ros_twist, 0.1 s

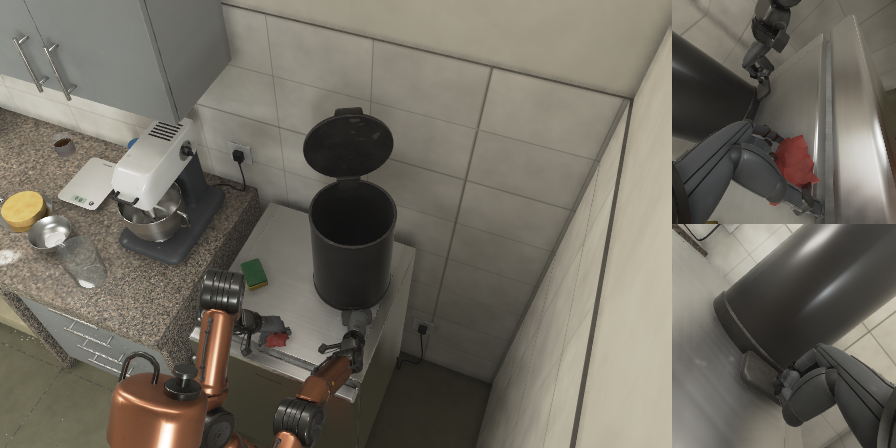R 526 393 22, 31 42 -85, 52 68 52, 0, tips 18 37 68, 14 43 105, 5 37 63, -9 34 56. L 277 439 8, 4 0 -100, -100 1 -4, 59, tips 14 12 102, 12 -81 104, 5 -37 63, -8 -33 55. Camera 146 -410 1654, 22 57 -79, 92 -38 -1

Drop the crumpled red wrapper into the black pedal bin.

right_twist: {linear: {x: 0.000, y: 0.000, z: 0.000}, angular: {x: 0.00, y: 0.00, z: 0.00}}
right_gripper: {position: 0.000}
right_thumb: {thumb_x: 0.000, thumb_y: 0.000, thumb_z: 0.000}
right_index: {index_x: 0.000, index_y: 0.000, index_z: 0.000}
right_middle: {middle_x: 0.000, middle_y: 0.000, middle_z: 0.000}
right_ring: {ring_x: 0.000, ring_y: 0.000, ring_z: 0.000}
left_twist: {linear: {x: -0.001, y: 0.000, z: 0.011}, angular: {x: 0.00, y: 0.00, z: 0.00}}
left_gripper: {position: 0.043}
left_thumb: {thumb_x: 0.000, thumb_y: 0.000, thumb_z: 0.000}
left_index: {index_x: 0.000, index_y: 0.000, index_z: 0.000}
left_middle: {middle_x: 0.000, middle_y: 0.000, middle_z: 0.000}
left_ring: {ring_x: 0.000, ring_y: 0.000, ring_z: 0.000}
